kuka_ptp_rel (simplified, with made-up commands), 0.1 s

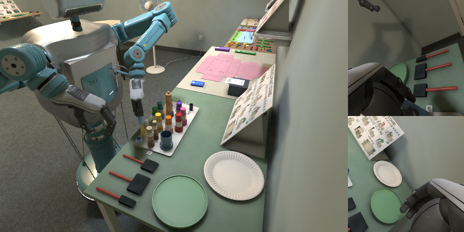R joints 119 77 -85 113 94 -74 16, 488 -333 1072, 0 0 -100, 92 39 0, 36, tips 15 21 124, 22 72 125, 4 72 125. L joints 124 11 -111 114 69 -46 66, 423 -81 945, 0 1 -100, -63 78 0, 10, tips 15 -33 124, 22 -57 126, 4 -58 125. Torso joints 236. Base. Camera 854 -592 1419, -37 71 -61, 89 45 -1

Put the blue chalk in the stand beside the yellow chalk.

R: PTP_REL {A1 -0.01, A2 0.12, A3 0.00, A4 0.04, A5 0.04, A6 0.03, A7 -0.08}
R: GRIP(36.4)
L: PTP_REL {A1 -2.59, A2 -1.18, A3 -0.86, A4 0.11, A5 -4.29, A6 -1.40, A7 3.66}
L: GRIP(0.0)
